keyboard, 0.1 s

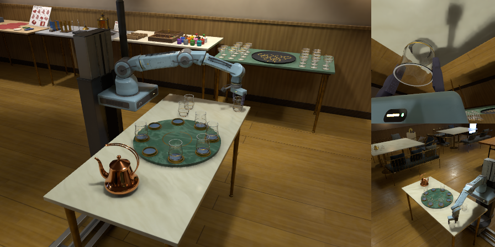R 321 759 1756, 0 100 0, -61 0 80, 61. Base. Camera 827, 0 47 88, 100 0 0

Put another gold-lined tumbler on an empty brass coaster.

> a1 r3 x8
